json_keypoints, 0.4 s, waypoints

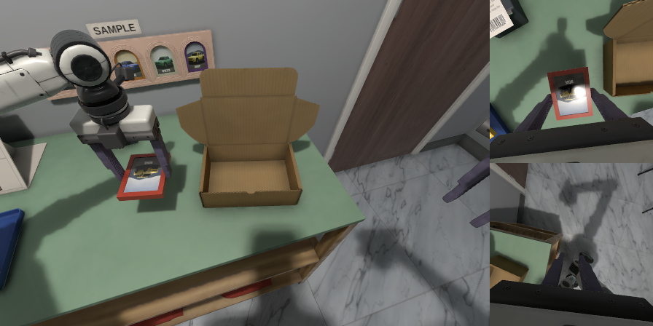R 307 -368 967, 0 -2 -100, -94 -34 1, 36. L 463 216 883, -1 1 -100, 5 -100 -1, 94. Base. Head -2 50. Camera 147 -3 1285, 64 -2 -77, -4 -100 0
{"right": {"points": [307.7, -364.8, 1087.4, 333.4, -357.9, 967.1, 280.9, -377.1, 967.8]}, "left": {"points": [464.5, 215.7, 1002.5, 466.5, 159.4, 882.1, 460.5, 273.6, 882.9]}, "base": [0.0, 0.0, 0.000], "head": [-0.037, 0.874]}

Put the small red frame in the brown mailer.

{"right": {"points": [307.6, -365.1, 1087.4, 333.3, -358.1, 967.1, 280.8, -377.3, 967.7]}, "left": {"points": [493.9, 75.5, 999.5, 495.5, 20.3, 879.7, 492.5, 129.8, 879.3]}, "base": [0.0, 0.1, 0.000]}
